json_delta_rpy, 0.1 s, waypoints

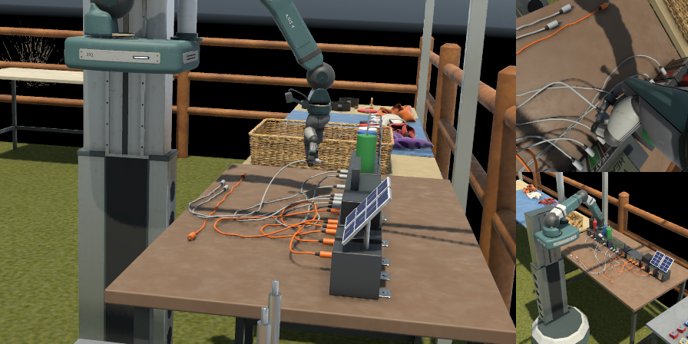R 5 538 107, 60 8 -80, -80 -8 -60, 1, tips 19 35 106, 19 57 107, 7 46 62. Base. Camera 1982 612 498, -97 -11 -21, -12 99 4

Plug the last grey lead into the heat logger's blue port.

{"arm": {"position": {"x": 0.3, "y": 0.5, "z": -11.3}, "rotation": {"roll": 0.2, "pitch": 0.1, "yaw": -0.7}, "thumb": {"thumb_x": -0.1, "thumb_y": 8.8, "thumb_z": -4.3}, "index": {"index_x": 2.0, "index_y": -9.2, "index_z": -6.1}, "middle": {"middle_x": 0.0, "middle_y": 0.0, "middle_z": 0.1}}, "base": {"forward": -0.5, "left": 0.0, "turn_left": 0.0}}
